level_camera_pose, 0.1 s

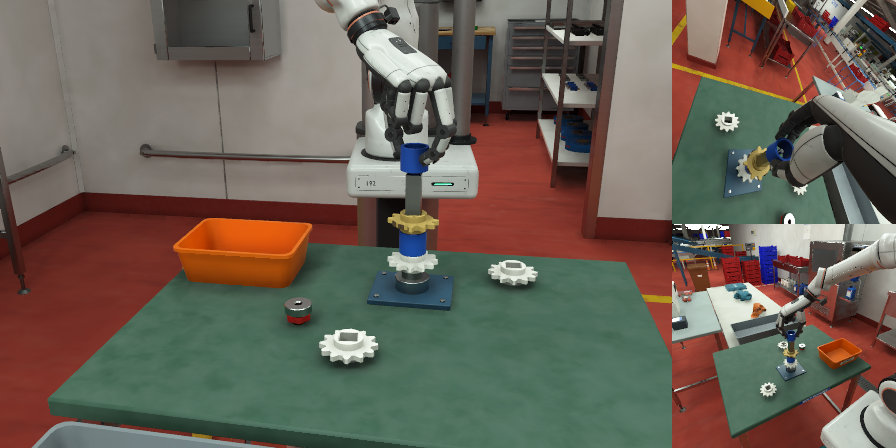R 122 261 1039, 0 100 -1, 74 0 -67, 37, tips 21 37 176, 34 95 178, 9 96 178, -14 60 80, -31 60 72. Base. Camera 517, -1 35 94, 100 2 0
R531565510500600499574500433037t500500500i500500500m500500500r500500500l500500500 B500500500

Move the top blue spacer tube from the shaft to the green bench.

R532555509500600500574500433022t502525493i498488497m499488496r500502499l501500500
